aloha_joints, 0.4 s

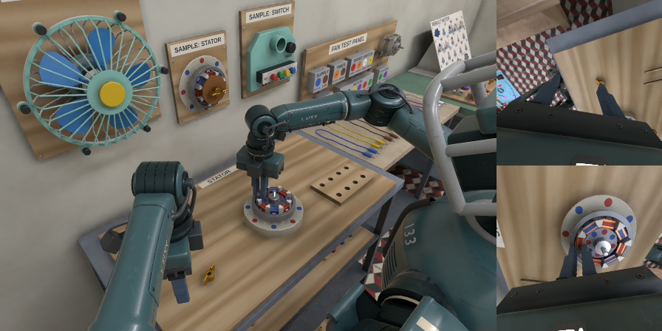R joints 107 7 -101 72 -71 87 -50, 501 14 86, 0 0 -100, -92 -38 0, 10. L joints 143 68 -123 114 -67 98 102, 371 329 159, 0 0 -100, 87 -50 0, 70. Torso joints 294. Base. Camera 39 463 642, 60 -54 -59, -67 -74 -1
[2.489, 1.195, -2.147, 1.986, -1.176, 1.717, 1.772, 0.64, 1.861, 0.114, -1.762, 1.249, -1.244, 1.519, -0.867, 0.09, 0.294, 0.000, 0.000, 0.000]

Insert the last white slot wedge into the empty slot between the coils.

[2.489, 1.194, -2.147, 1.985, -1.175, 1.717, 1.772, 0.64, 1.860, 0.115, -1.763, 1.250, -1.245, 1.517, -0.866, 0.21, 0.294, 0.000, 0.000, 0.000]
